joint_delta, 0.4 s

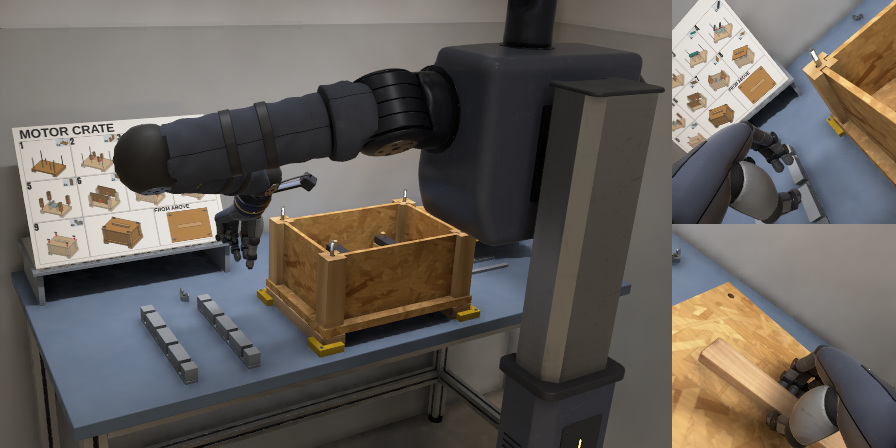R joints 39 40 -38 63 43 -48 16, 658 -398 86, 0 1 -100, 100 -8 0, 24, tips 16 27 124, 21 66 126, 3 65 125, -12 64 122, -27 62 109. L joints 55 74 -86 128 27 -57 72, 440 281 162, 0 0 -100, -100 2 0, 27, tips 15 -26 125, 23 -68 125, 6 -68 126, -10 -40 66, -22 -39 60. Torso joints 776. Base. Camera -809 801 737, 81 -47 -35, -48 -87 4

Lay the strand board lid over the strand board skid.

R533547522604515391528485t500535485i499479493m501490496r500496499l500500500 L499502500501498501501501t500500500r500500500l500500500
